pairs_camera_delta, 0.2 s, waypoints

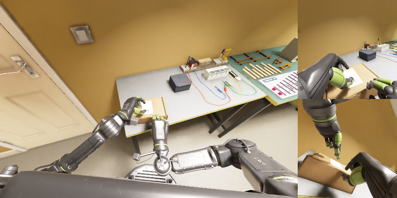R 26 109 598, -9 -24 97, 5 -97 -24, 4, tips 15 33 124, 16 61 125, 6 44 74, -10 40 66, -21 39 60. L -26 41 602, 59 17 79, 6 97 -25, 17, tips 15 -25 125, 15 -69 125, 6 -43 74, -10 -40 66, -21 -39 60. Base. Head 5 52. Camera 618, 0 -61 -79

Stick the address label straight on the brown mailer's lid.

R: position x=+21 y=-2 z=-7 grip=+27 thumb thumb_x=+0 thumb_y=-24 thumb_z=+0 index index_x=-1 index_y=+24 index_z=+0 middle middle_x=+0 middle_y=+0 middle_z=+0 ring ring_x=+0 ring_y=+0 ring_z=+0 little little_x=+0 little_y=+0 little_z=-1 | L: position x=-22 y=-1 z=-3 grip=+21 thumb thumb_x=+0 thumb_y=+15 thumb_z=+0 index index_x=+0 index_y=-15 index_z=+1 middle middle_x=-1 middle_y=+0 middle_z=+0 little little_x=+0 little_y=+0 little_z=-1 | base forward=+0 left=+0 turn_left=+0.0
